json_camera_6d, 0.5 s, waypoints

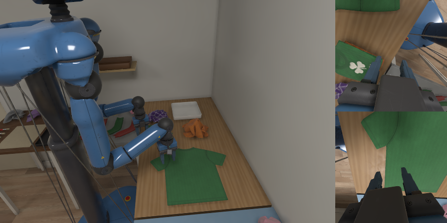R 2 255 1039, 5 85 53, 94 -22 26, 50. L -160 138 1244, 4 85 52, -93 22 -28, 50. Camera 895, -5 -85 -53
{"right": {"position": [0.002, 0.255, 1.039], "rotation": [-0.336, -0.481, 0.810, 0.941, -0.216, 0.262], "gripper": 0.050}, "left": {"position": [-0.160, 0.138, 1.244], "rotation": [0.356, 0.476, -0.804, -0.934, 0.222, -0.281], "gripper": 0.050}}

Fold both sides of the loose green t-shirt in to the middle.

{"right": {"position": [0.006, 0.334, 0.980], "rotation": [-0.183, -0.505, 0.843, 0.979, -0.171, 0.111], "gripper": 0.046}, "left": {"position": [-0.112, 0.209, 1.190], "rotation": [0.494, 0.436, -0.752, -0.866, 0.326, -0.379], "gripper": 0.047}}
